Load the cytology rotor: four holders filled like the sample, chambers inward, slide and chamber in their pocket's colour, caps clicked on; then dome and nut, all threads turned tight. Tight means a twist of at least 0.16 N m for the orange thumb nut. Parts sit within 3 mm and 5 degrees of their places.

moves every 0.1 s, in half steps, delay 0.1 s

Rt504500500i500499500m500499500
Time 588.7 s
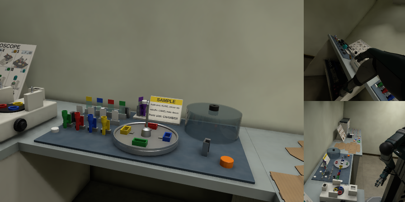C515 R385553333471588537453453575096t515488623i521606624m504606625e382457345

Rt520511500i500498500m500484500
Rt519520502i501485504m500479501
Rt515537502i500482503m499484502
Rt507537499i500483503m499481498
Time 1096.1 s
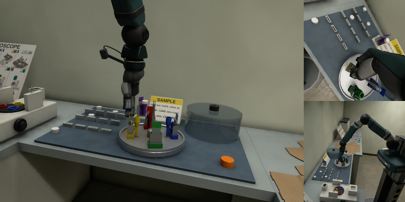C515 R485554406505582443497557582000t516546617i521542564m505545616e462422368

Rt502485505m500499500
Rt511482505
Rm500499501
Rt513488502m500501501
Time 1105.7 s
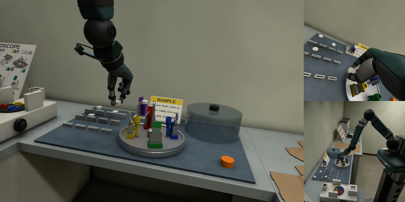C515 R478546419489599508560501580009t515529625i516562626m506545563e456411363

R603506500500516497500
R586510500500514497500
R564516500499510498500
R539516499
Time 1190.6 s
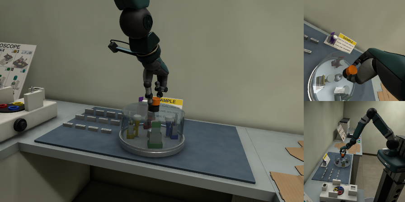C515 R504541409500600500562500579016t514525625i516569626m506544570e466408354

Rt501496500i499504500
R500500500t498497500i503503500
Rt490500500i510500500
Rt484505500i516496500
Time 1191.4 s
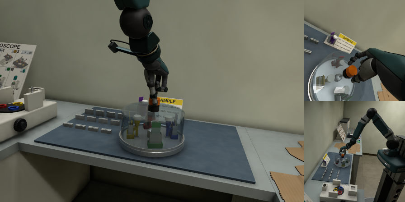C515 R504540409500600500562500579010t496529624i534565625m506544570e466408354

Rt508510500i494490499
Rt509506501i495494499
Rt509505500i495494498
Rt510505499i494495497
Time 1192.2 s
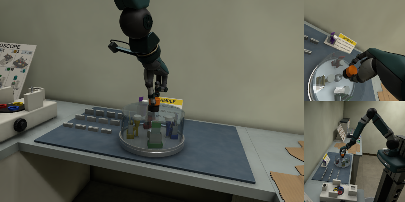C515 R504540409500600500562500579012t503528625i525565626m506544570e466408354

Rt511509498i493492498
Rt509510498
Rt504499500i497502500
Rt502496499i499504499
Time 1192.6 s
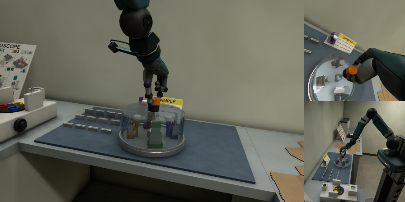C515 R504540409500600500562500579017t513525625i515569626m506544570e466408354

Rt500496499i501504499
Rt494498500i507502500
Rt486503500i513498500
Rt483508500i517493500
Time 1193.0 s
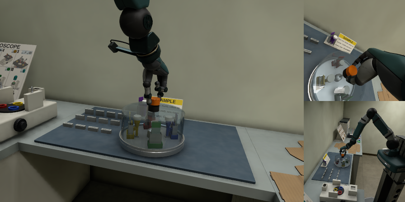C515 R504541409500600500562500579022t511521625i519573626m506544570e466408354

Rt487510500i513491500
Rt496510500i505491500
Rt504511500i497490499
Rt508511499i494490498
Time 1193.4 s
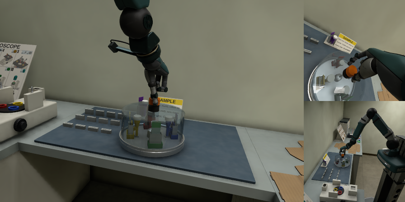C515 R504541409500600500562500579008t497531625i533563626m506544570e466408354

Rt509507500i495493498
Ri495494498
Rt509504500i494495498
Rt510505499i493496498
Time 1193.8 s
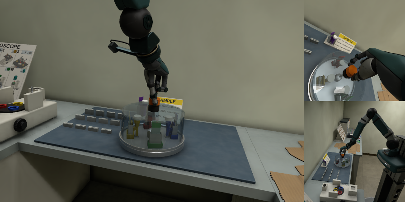C515 R504541409500600500562500579006t499532625i530562626m506544570e466408354

Rt512505499i492496498
Rt513506498i492495498
Rt513507498i492494498
Rt512508498i493493498
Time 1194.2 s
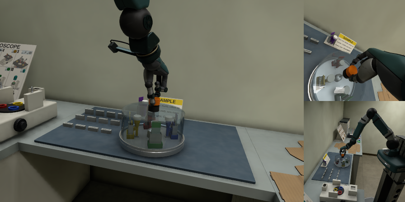C515 R504541409500600500562500579014t506527625i522567626m506544570e466408354

Rt510509498i495492498
Rt505500500i497501500
Rt503497500i499504500
Rt501496500i499505500
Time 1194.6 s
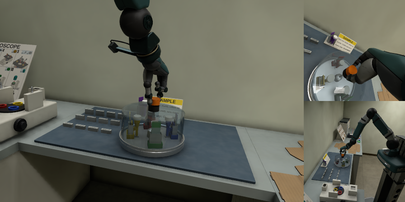C515 R504541409500600500562500579017t514524625i515569626m506544570e466408354

Rt496497499i504503499
Rt489501500i511500500
Rt483506500i516495500
Rt484509499i515492500
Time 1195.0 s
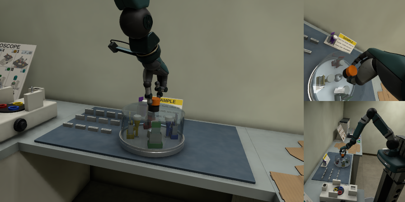C515 R504540409500600500562500579021t508522625i522572626m506544570e466408354

Rt492510499i508491499
Rt501510499i500490499
Rt507510500i495490498
Rt509507501i494492499
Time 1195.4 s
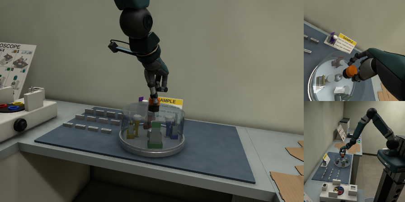C515 R504541409500600500562500579006t497532624i532562625m506544570e466408354

Rt508506500
Rt509505500i495495499
Rt510505499i494495498
Rt511505499i492496498
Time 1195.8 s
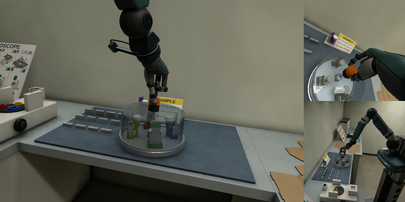C515 R504540409500600500562500579008t500531625i530563626m506544570e466408354

Rt512506498i492495497
Rt513507498i492495497
Rt512508498i493493498
Rt511509498i494492498
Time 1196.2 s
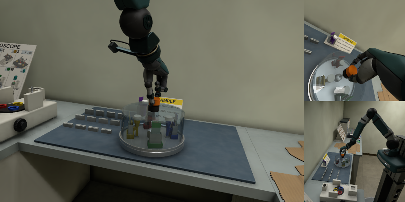C515 R504541409500600500562500579014t508527625i521567625m506544570e466408354

Rt506500500i495501500
Rt503498500i497503500
Rt502496500i499505500
Rt499497500i502504500
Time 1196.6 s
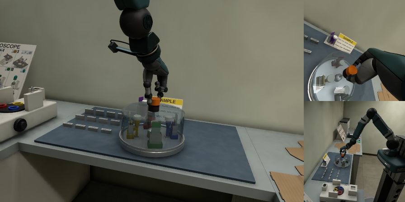C515 R504541409500600500562500579019t514524625i515570626m506544570e466408354

Rt492499500i509501500
Rt485504500i515496500
Rt483508500i517492500
Rt489509499i511491499
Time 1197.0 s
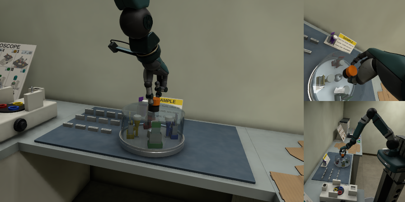C515 R504540409500600500562500579020t504523625i526571626m506544570e466408354

Rt497510499i502491499
Rt505511499i496490498
Rt508510499i494490498
Rt509506500i495493499
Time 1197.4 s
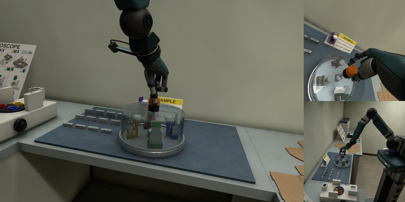C515 R504541409500600500562500579006t498532624i532562625m506544570e466408354

Ri495494499
Rt510505500i494495498
Rt511505499i493495497
Rt512505499i492495498
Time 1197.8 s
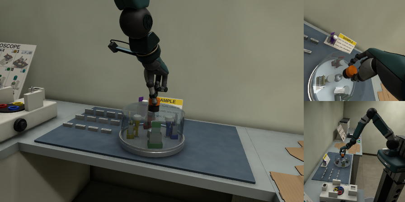C515 R504540409500600500562500579009t500530625i529563626m506544570e466408354

Rt513506498i492495498
Rt513507498i492494498
Rt512509498i493493498
Ri495492498
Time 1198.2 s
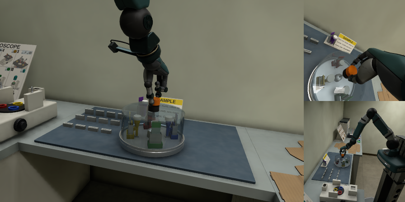C515 R504541409500600500562500579016t510526625i519568626m506544570e466408354

Rt504499500i496502500
Rt502496500i498504500
R500500500i500505500
Rt495498500i506503500
